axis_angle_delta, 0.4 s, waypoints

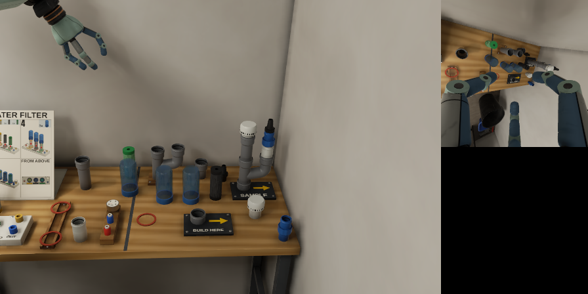R 572 154 466, 44 -33 -84, 31 -82 48, 70, tips 0 -43 146, 37 21 147, -37 22 147. Base. Camera -169 -919 896, 69 53 -50, 63 -78 4

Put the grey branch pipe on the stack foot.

position: -0.1 -0.1 -2.1; rotation: -0.34 -0.86 0.37 2.7; gripper: 7.0; index: 0.0 0.0 0.0; middle: 0.0 -0.1 0.0
